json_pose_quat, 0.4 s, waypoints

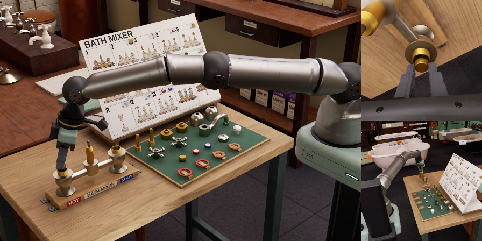R 714 -439 943, 27 -16 -95, 50 86 0, 20. Base. Camera 1186 677 1680, -56 -69 -47, -77 64 -1
{"arm": {"position": [0.714, -0.439, 0.943], "rotation": [0.151, 0.257, 0.954, -0.042], "gripper": 0.020}, "base": [0.000, 0.000, 0.000]}

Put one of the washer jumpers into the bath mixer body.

{"arm": {"position": [0.713, -0.439, 0.934], "gripper": 0.000}}
